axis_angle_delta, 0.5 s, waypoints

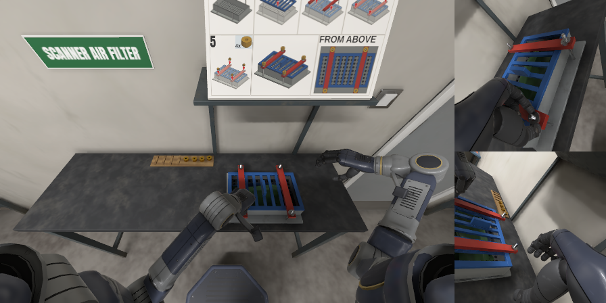R 453 -378 181, 21 31 -93, 53 76 38, 65, tips 15 7 124, 21 86 126, 4 87 125, -12 87 122, -28 89 109. L 336 -62 93, -1 1 -100, -76 65 1, 8, tips 14 -30 124, 16 -62 125, 7 -44 67, -10 -41 60, -21 -40 54. Base. Head 0 49. Camera 111 -2 685, 66 0 -75, 0 -100 0

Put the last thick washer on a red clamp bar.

right gripper: 6.4; thumb: 0.0 0.0 0.0; index: 0.0 0.0 0.0; middle: 0.0 0.0 0.0; ring: 0.0 0.0 0.0; little: 0.0 0.0 0.0
left position: 0.0 0.0 0.0; gripper: 1.3; thumb: 0.0 0.4 0.0; index: 0.0 -0.4 0.0; middle: 0.0 0.0 0.0; ring: 0.0 0.0 0.0; little: 0.1 0.0 0.0
base: 0.0 0.0 0.0
